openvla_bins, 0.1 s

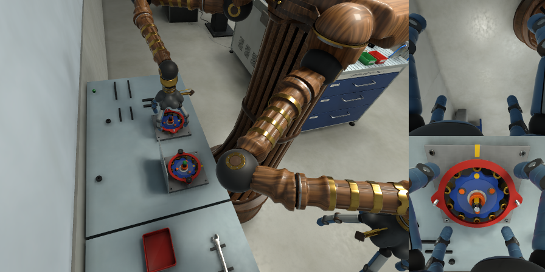R -176 -97 1161, -9 63 77, -45 66 -60, 156, tips 0 -88 179, 88 0 179, 0 87 179, -87 0 179. L 448 309 650, -9 64 76, -85 -45 28, 195, tips 0 110 179, 110 0 179, 0 -110 179, -110 0 179. Base. Camera 1763, 9 -64 -77

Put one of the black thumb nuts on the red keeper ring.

127 120 119 129 126 125 193 128 134 128 123 128 128 128 123 128 133 128 128 128 128 128 128 128 128 255 128 128 128 128 128 128 128 128 128 128 128 128 128 128 128
